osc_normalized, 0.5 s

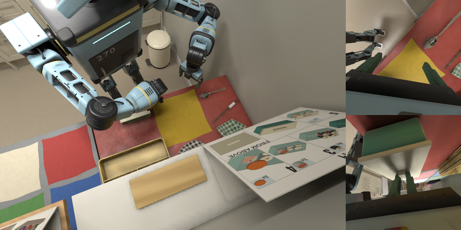R 292 -89 88, -25 -66 -71, 94 -35 -1, 15. L 376 241 135, 1 -2 -100, 99 16 0, 110. Base. Camera 666 -180 964, -22 24 -94, 66 75 4

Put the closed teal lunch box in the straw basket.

[0.002, 0.002, 0.041, 0.000, 0.000, 0.000, 1.00, 0.000, 0.000, 0.000, 0.000, 0.000, 0.000, -1.00, 0.000, 0.000, 0.000]
